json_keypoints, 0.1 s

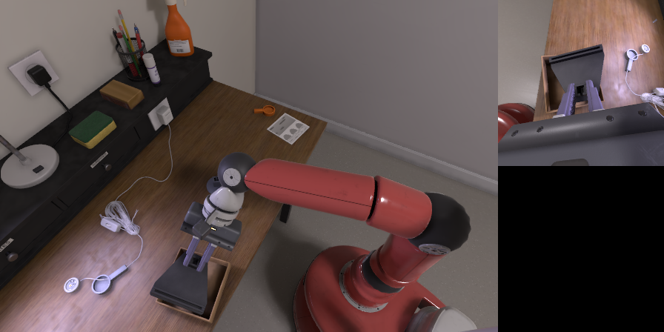R 394 372 71, -5 67 -74, 85 42 33, 20. Camera 188 413 662, 41 -41 -81, -72 -69 -1
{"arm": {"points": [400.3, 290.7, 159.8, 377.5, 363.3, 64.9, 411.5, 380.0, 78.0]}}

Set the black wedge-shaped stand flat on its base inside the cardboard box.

{"arm": {"points": [393.3, 288.1, 142.9, 373.6, 362.2, 49.1, 401.3, 375.7, 59.7]}}
